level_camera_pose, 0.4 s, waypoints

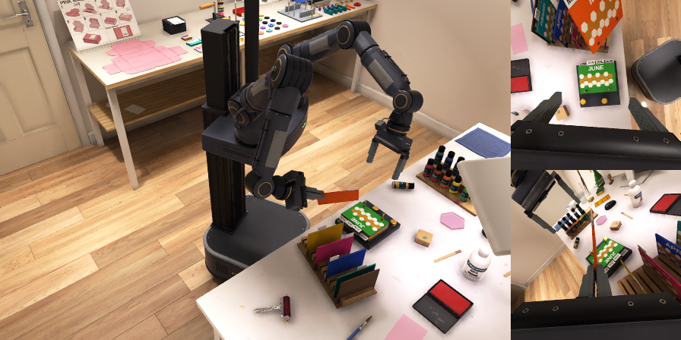R 200 858 909, 84 45 28, 6 45 -89, 3. L 414 829 1010, -22 94 -26, -45 14 88, 110. Base. Camera 1826, 0 64 77, 100 0 0
R550714477584545528506545411003 L603707503478594474455514588110 B500500500

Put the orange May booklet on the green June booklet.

R563723485595527516489575435000 L603707503479594474455515588110
